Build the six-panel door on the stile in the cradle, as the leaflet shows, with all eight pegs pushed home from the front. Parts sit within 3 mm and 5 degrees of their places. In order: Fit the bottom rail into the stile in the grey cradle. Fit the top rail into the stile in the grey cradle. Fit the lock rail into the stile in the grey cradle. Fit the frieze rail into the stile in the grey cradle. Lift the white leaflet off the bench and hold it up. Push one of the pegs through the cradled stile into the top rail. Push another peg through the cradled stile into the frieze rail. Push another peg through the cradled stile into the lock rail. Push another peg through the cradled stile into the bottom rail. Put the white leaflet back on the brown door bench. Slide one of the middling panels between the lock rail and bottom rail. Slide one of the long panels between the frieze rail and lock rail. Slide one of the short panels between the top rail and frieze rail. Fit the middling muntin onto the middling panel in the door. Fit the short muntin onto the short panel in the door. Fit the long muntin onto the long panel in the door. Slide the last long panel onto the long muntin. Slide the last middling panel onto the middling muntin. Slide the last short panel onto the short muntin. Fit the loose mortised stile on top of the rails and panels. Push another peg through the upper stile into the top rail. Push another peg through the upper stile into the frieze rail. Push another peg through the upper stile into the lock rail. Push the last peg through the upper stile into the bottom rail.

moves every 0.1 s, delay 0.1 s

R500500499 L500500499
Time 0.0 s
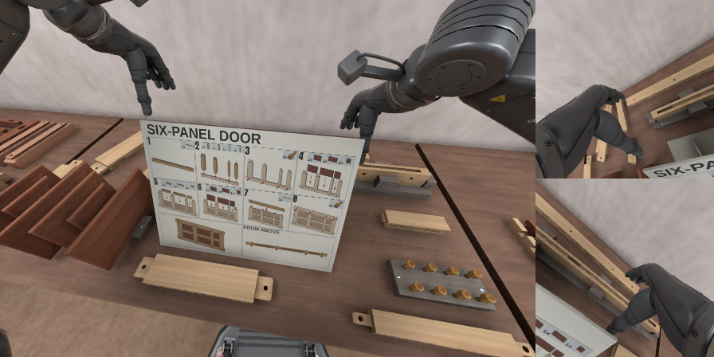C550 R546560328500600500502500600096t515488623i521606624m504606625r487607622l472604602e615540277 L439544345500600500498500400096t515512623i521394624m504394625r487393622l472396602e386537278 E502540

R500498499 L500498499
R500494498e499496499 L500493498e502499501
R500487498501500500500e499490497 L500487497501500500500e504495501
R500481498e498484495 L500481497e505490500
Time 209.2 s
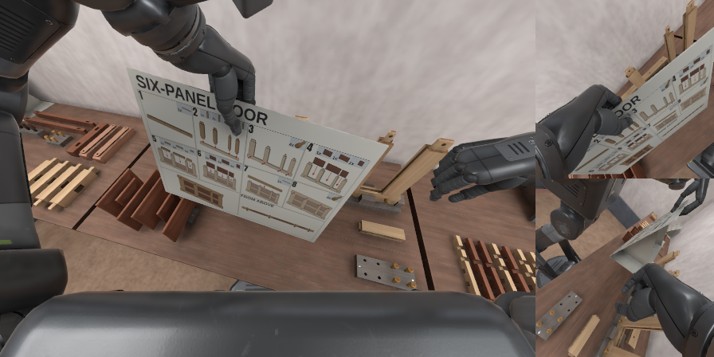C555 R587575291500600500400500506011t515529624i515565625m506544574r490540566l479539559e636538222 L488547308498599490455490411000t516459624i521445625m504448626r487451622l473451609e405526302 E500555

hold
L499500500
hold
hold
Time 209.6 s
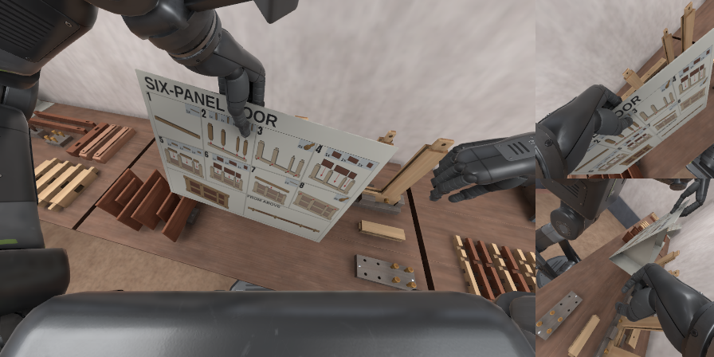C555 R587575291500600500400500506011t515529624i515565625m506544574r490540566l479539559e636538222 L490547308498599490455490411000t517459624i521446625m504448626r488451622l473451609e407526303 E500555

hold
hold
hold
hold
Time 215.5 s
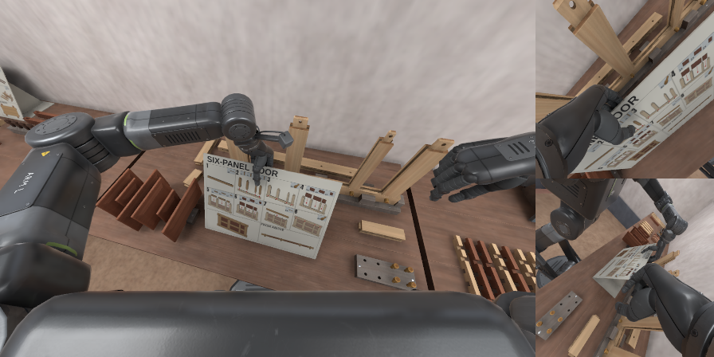C555 R587575291500600500400500506011t515529624i515565625m506544574r490540566l479539559e636538222 L494609326490592462457462418030t515475624i521431625m504430625r487430622l473430609e410559308 E500555

hold
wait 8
L501491505
L503480511
L504470517
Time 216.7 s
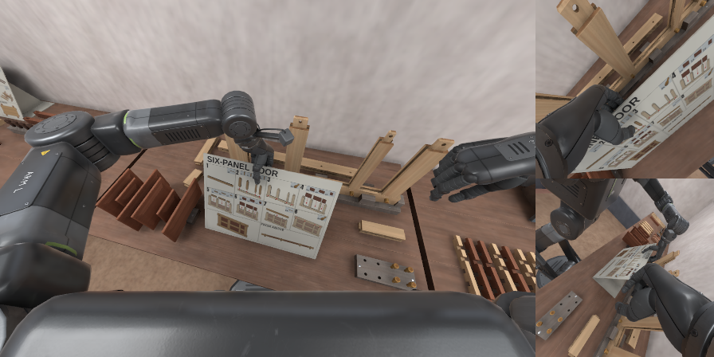C555 R587575291500600500400500506011t515529624i515565625m506544574r490540566l479539559e636538222 L495607327491592462457462418030t515476624i521431625m504431625r487430622l472428609e411558308 E500555

L503468519
L499463522501496500500e507475504
L493462521502492501500
L478469518503487502500
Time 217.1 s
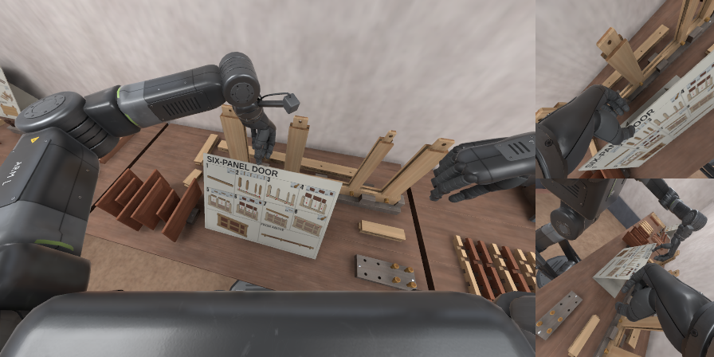C555 R587574291500600500400500506011t515529624i515565625m506544574r490540566l479539559e636538222 L496595334491592462459462417030t515476624i521431625m504431625r487430622l472428609e414550310 E500555

L464479512503483502500
L453489508503481502500
L449493505504481502500
L446497503504481502500
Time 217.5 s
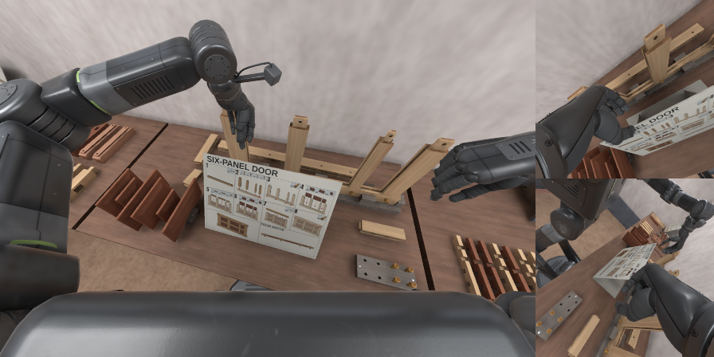C555 R587574291499600500400499506011t515529624i515565625m506544574r490540566l479539559e636538222 L481584340497594465482465408030t515476624i521431625m504431625r487430622l472428609e406544306 E500555

L445500502503481503500
L445503501503482503500e465499474
L444505500503483503500e467497472
L443505499503482503500
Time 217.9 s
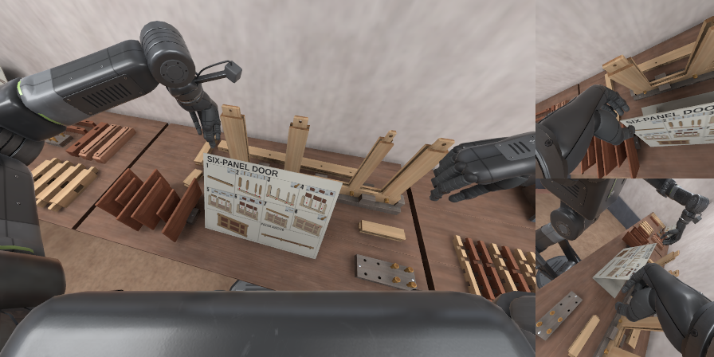C555 R587575291499600500400499506011t515529624i515565625m506544574r490540566l479539559e636538222 L459584340503595470508470405030t515476624i521431625m504431625r487430622l472428609e392544297 E500555

L444507498503482503500
L445508498503483503500
L446508498503483503500
L445509498503483503500
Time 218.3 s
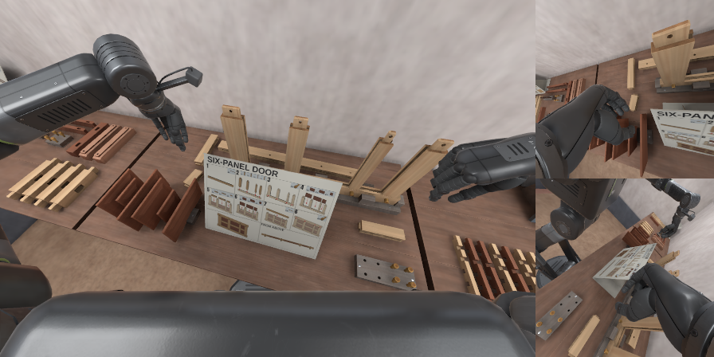C555 R587575291500600500400500506011t515529624i515565625m506544574r490540566l479539559e636538222 L439587340506597475530474408030t515476624i521431625m504431625r487430622l472428609e379545284 E500555

L445510498503483503500
L446511498503482503500
L446511498504482504500
L447512497504483504500e486501474
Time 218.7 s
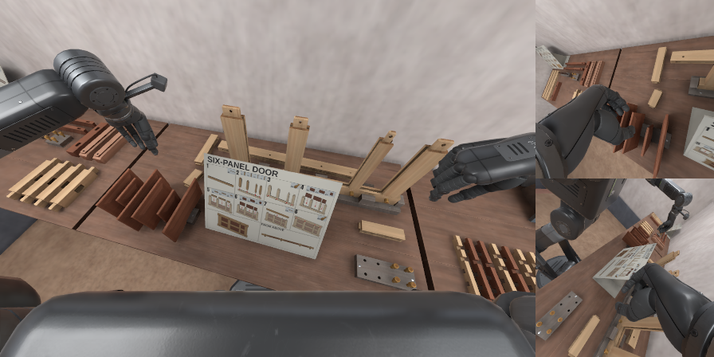C555 R587575291500600500400500506011t515529624i515565625m506544574r490540566l479539559e636538222 L414591339508598482556480419030t515476624i521431625m504431625r487430622l472428609e371548271 E500555

L447512497503483503500e489500474
L446513497503482503500
L447515497504482504500
L447517497504481504500
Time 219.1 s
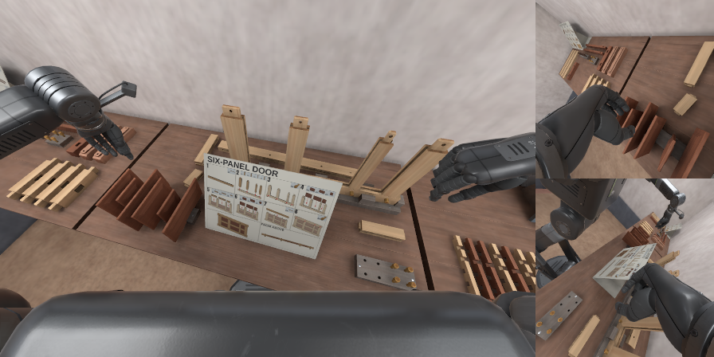C555 R587575291500600500400500506011t515529624i515565625m506544574r490540566l479539559e636538222 L392596338507599488575487435030t515476624i521431625m504431625r487430622l472428609e367548260 E500555

L450517497504481504500
L452518497504482504500
L455521497504482504500
L460525497504482504500
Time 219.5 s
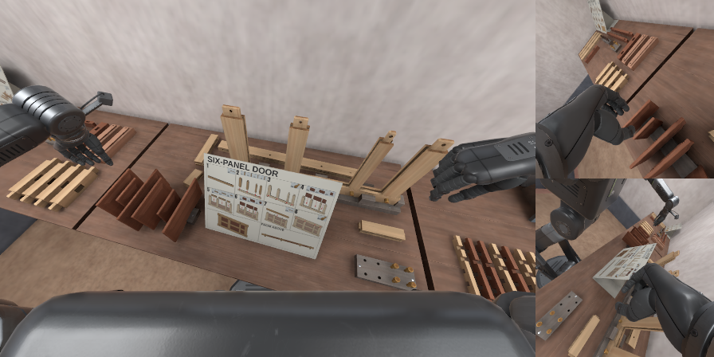C555 R587575291500600500400500506011t515529624i515565625m506544574r490540566l479539559e636538222 L374602337504600494588494454030t515476624i521431625m504431625r487430622l472428609e365550254 E500555

L467529498504483504500
L480535499502488503500
L492538500
L499526500
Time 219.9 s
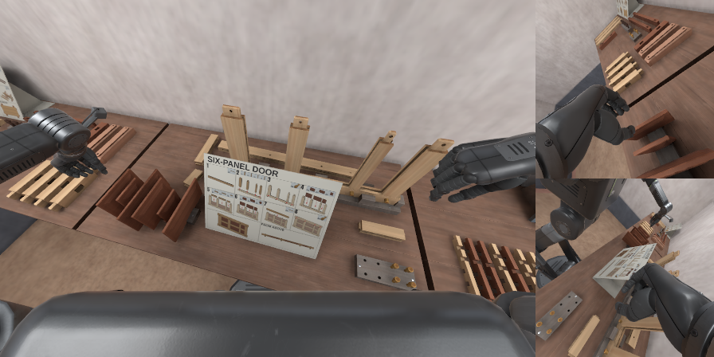C555 R587575291500600500400500506011t515529624i515565625m506544574r490540566l479539559e636538222 L360615336500600499597500476030t515476624i521431625m504431625r487430622l472428609e365553254 E500555

L500511500501500500500
hold
hold
hold
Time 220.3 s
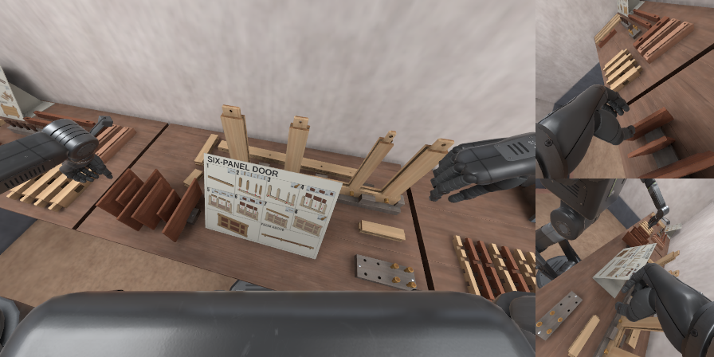C555 R587575291500600500400500506011t515529624i515565625m506544574r490540566l479539559e636538222 L359620336500600500597500476030t515476624i521431625m504431625r487430622l472428609e365554254 E500555

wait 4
L501501500
hold
hold
hold
L501511500499500500500e501499504
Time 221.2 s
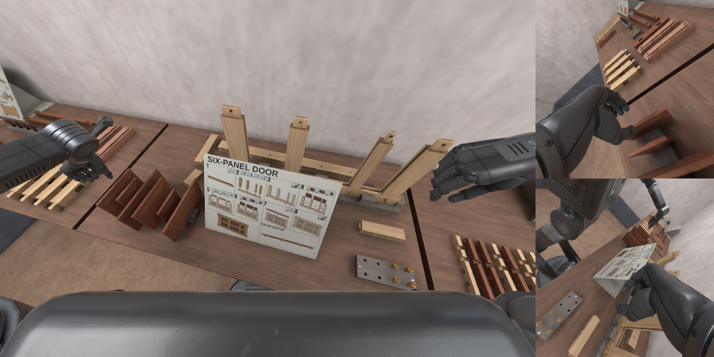C555 R587575291500600500400500506011t515529624i515565625m506544574r490540566l479539559e636538222 L360620336500600500597500476030t515476624i521431625m504431625r487430622l472428609e365554254 E500555

L501521500499499500500
L501531500
L501536499
L500531500
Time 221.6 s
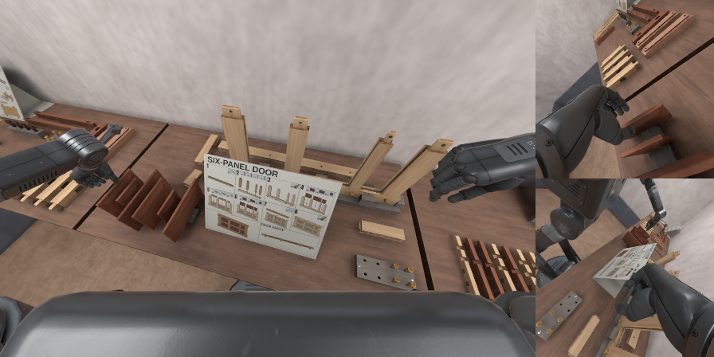C555 R587575291500600500400500506011t515529624i515565625m506544574r490540566l479539559e636538222 L360629336500600499597500477030t515476624i521431625m504431625r487430622l472428609e366555257 E500555

L500523500
L500513500
L501507500
hold
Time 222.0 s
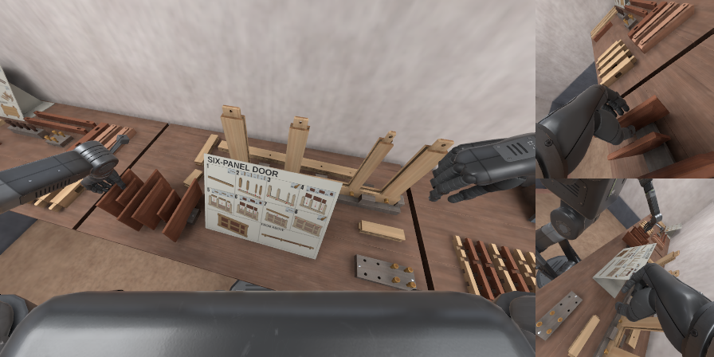C555 R587575291500600500400500506011t515529624i515565625m506544574r490540566l479539559e636538222 L360637336500600499597500477030t515476624i521431625m504431625r487430622l472428609e367558259 E500555

hold
hold
Lt500494500i500505500m500505500r500506500l500505500
hold
Lt500494500i500505500m500506500r500506500l500505500
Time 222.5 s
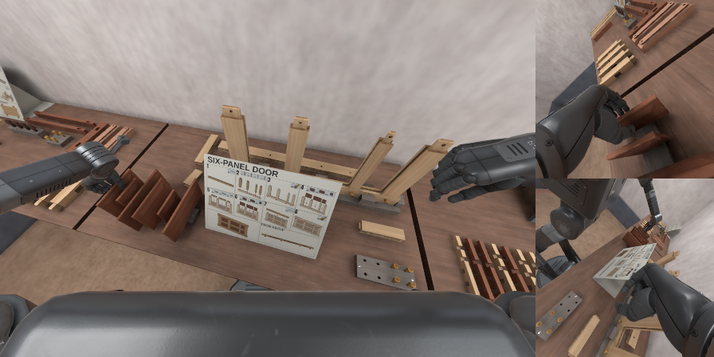C555 R587575291500600500400500506011t515529624i515565625m506544574r490540566l479539559e636538222 L360637336500600499597500477024t515473624i521433625m504434626r487433622l472431609e367559259 E500555

Lt500495500i500505500m500506500r500506500l500505500
Lt500496500i500505500m500506500r500506500l500505500
Lt500496500i500505500m500506500r500506500l500505500
Lt500496500i500505500m500506500r500506500l500506500
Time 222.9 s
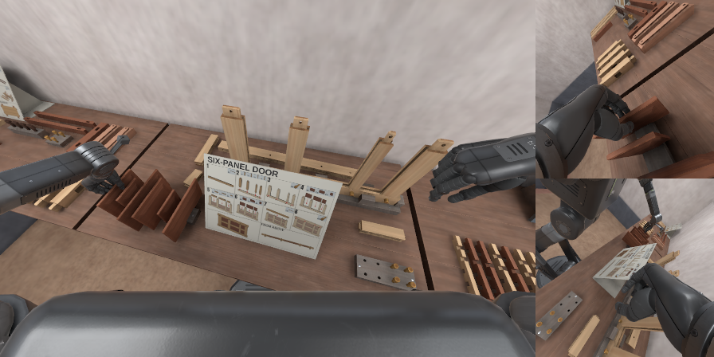C555 R587575291500600500400500506011t515529624i515565625m506544574r490540566l479539559e636538222 L360637336500600499597500477011t515467624i521440625m504441626r487441622l472437609e367559259 E500555

Lt500499500i500505500m500501500r500506500l500506500
Lt500500499i500506500m500500499r501506499l501506500
Lt500497499i500503500m500502499r501502499l501506500
Lt501488497i500503498m500504499r501502499
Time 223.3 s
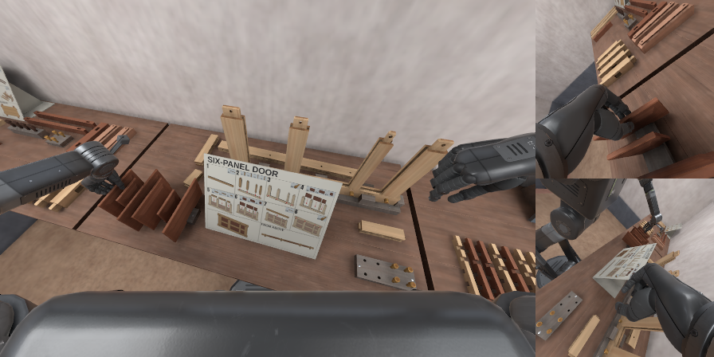C555 R587575291500600500400500506011t515529624i515565625m506544574r490540566l479539559e636538222 L360637336500600499597500477009t515468625i521445626m504443625r487447622l472444609e367559259 E500555

Lt502480494i500506497m500506498
Lt502476492i500509496m501506498
Lt502478492m501506497r500503499l500502499
Lm501507497
Li499510496r500504498
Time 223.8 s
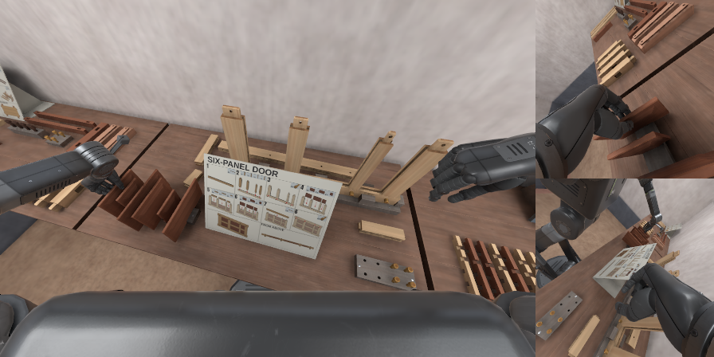C555 R587575291500600500400500506011t515529624i515565625m506544574r490540566l479539559e636538222 L360637336500600499597500476005t515465625i522445625m504445626r487446622l472448609e367558259 E500555

hold
Ll501501500
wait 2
L500497500
L500493500
L500488500
L500485501
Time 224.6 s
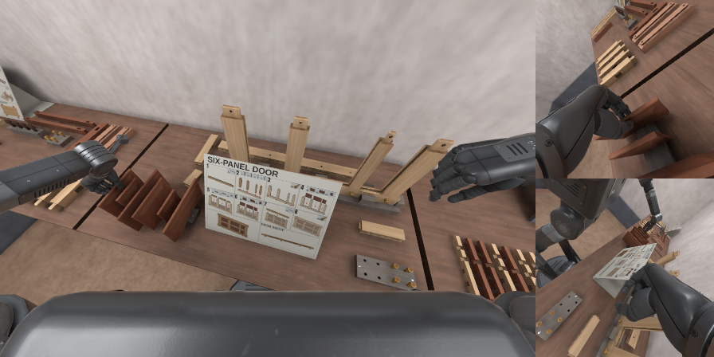C555 R587575291500600500400500506011t515529624i515565625m506544574r490540566l479539559e636538222 L360637335500600499597500476005t515465625i522445625m504445625r487446622l473448609e367558258 E500555

L500482500
R500501500 L500481500
L500479500
L500477500
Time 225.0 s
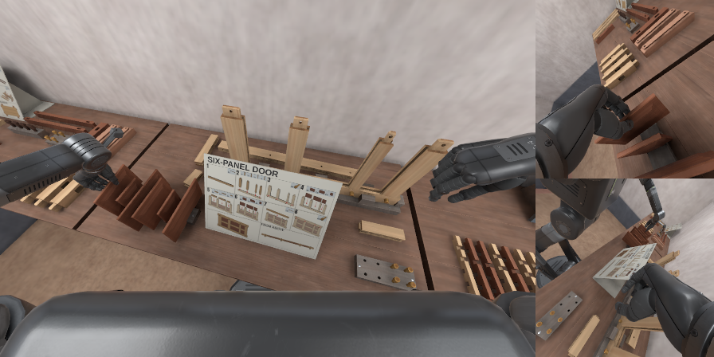C555 R587575291500600500400500506011t515529624i515565625m506544574r490540566l479539559e636538222 L360629335500600500597500477004t516464624i522445625m504446625r487447621l473449609e366556257 E500555

L500474501
L500470501
L501466500
L501461500r501501500l499500500
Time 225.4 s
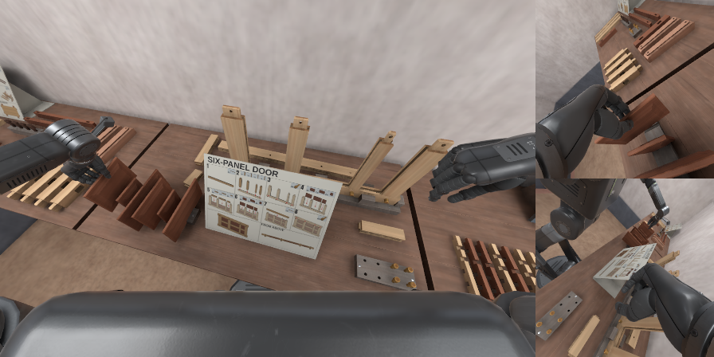C555 R587575291500600500400500506011t515529624i515565625m506544574r490540566l479539559e636538222 L360619336500600500597500477004t516464624i522445625m504446625r487447621l473449609e365554255 E500555

L502456500
L505454501499501500500e499489500
L521460502500507499500
L539467504501513498500
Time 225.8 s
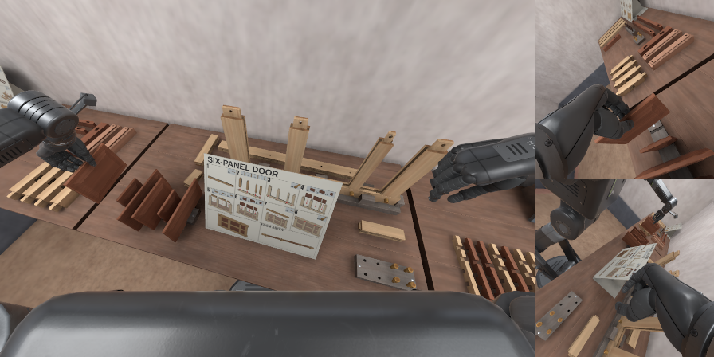C555 R587575291500600500400500506011t515529624i515565625m506544574r490540566l479539559e636538222 L361602336500600499597500476004t516464624i522445625m504446625r488447622l473449609e365551253 E500555

L549475504501517497500
L552477506501519497500
L552479506501519498500
Re500501500 L552480506501519498500e504494514
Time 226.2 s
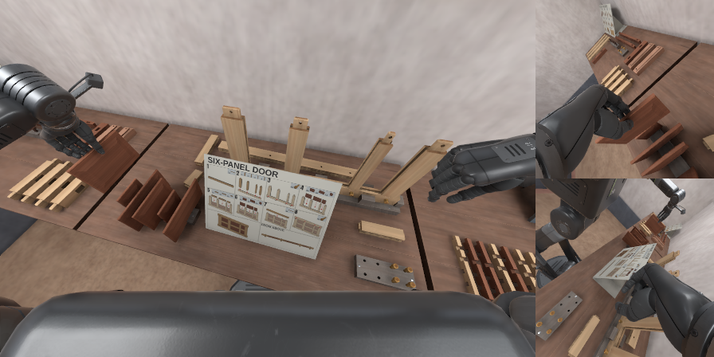C555 R587575291500600500400500506011t515529624i515565625m506544574r490540566l479539559e636538222 L379590338503600501590497456004t516464624i522445625m504446625r488447622l473449609e365549255 E500555

L553480507501520498500e505493515
L552480507501519498500e506493518
L553480507501519498500e508493521
L552479508502519498500
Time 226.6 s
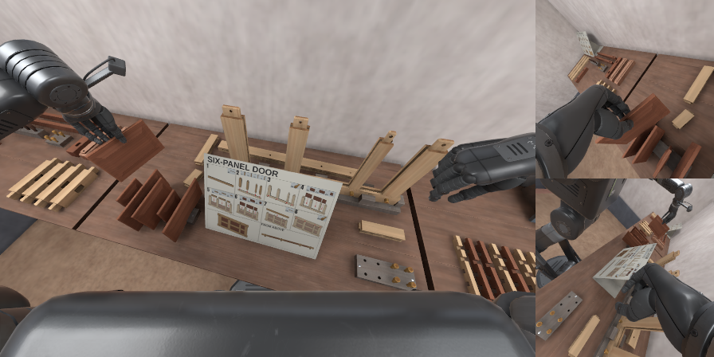C555 R587575291500600500400500506011t515529624i515565625m506544574r490540566l479539559e636538222 L400581340505600501574497433004t516464624i522445625m504446625r488447622l473449609e367546262 E500555

L553480509502519499500
L552480509502519499500
L552479509502519500500
L551479509501519500500
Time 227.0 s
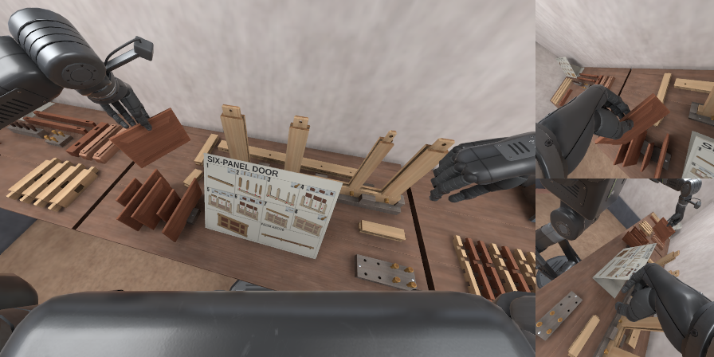C555 R587574291500600500400500506011t515529624i515565625m506544574r490540566l479539559e636538222 L419573343507600502556498418004t516464624i522445625m504446625r488447622l473449609e372543273 E500555

L551479510501519500500e521488529
L551479510501519500500e523486528
L551478511502518500500e526486528
L551479510501518501500t500481493m500507497r500502499e529487528
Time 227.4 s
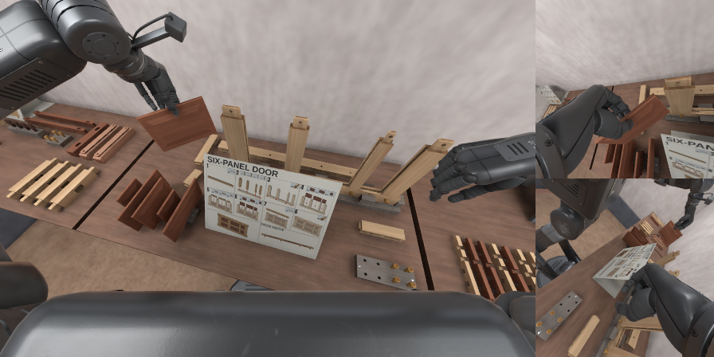C555 R587575291500600500400500506011t515529624i515565625m506544574r490540566l479539559e636538222 L443564348507600502529500404004t516464624i522445625m504446625r488447622l473449609e381538285 E500555

L551478511501518501500e531487527
L550477512501518502500e532486525
L550477513501518502500e536485524
L550478513501518502500e537487522
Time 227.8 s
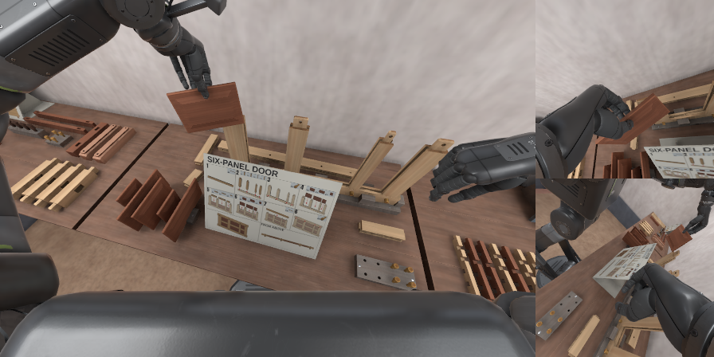C555 R587575291500600500400500506011t515529624i515565625m506544574r490540566l479539559e636538222 L464554353505600501503501400004t516464624i522445625m504446625r488447622l473449609e394533296 E500555

L550477513501518502500e540486520
L549477514500517502500e543485518
L549479515500515502500e546485516
L547483515500513502500e546487513
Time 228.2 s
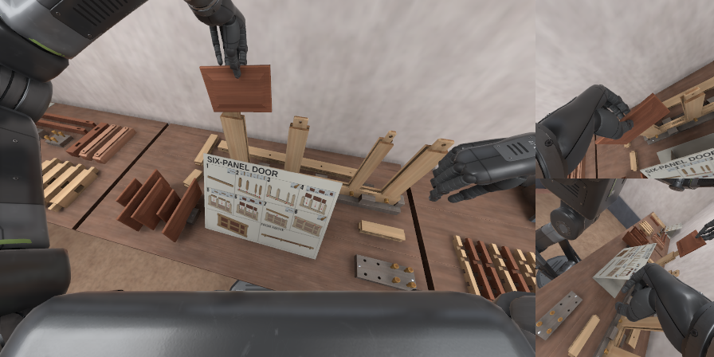C555 R587575291500600500400500506011t515529624i515565625m506544574r490540566l479539559e636538222 L482546358502600501481501402004t516464624i522445625m504446625r488447622l473449609e410526305 E500555

L535502512500508501500
L520521507
L506522503
L499509501
